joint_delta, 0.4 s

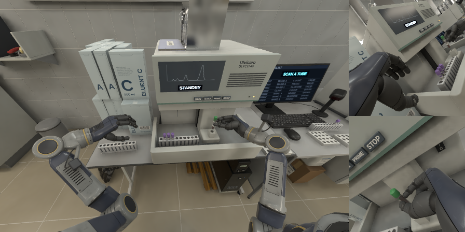R joints 49 24 -20 102 69 -72 34, 537 -238 184, 32 90 -28, 94 -34 0, 0, tips 15 36 124, 16 58 125, 7 44 66, -10 42 59, -21 41 53. L joints -9 35 46 107 64 -108 -52, 483 157 205, 41 -59 -70, -39 57 -72, 49, tips 15 -15 124, 21 -79 125, 4 -79 125, -12 -79 122, -28 -81 109. Torso joints 499. Camera 119 -6 574, 78 -5 -63, -7 -100 0

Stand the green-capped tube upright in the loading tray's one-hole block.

R502478501499501509476499t501505499i501496499m500500500r500500501l500500500 L500500500500500500500499t500500500i500500500m500501500r500500500l500500500
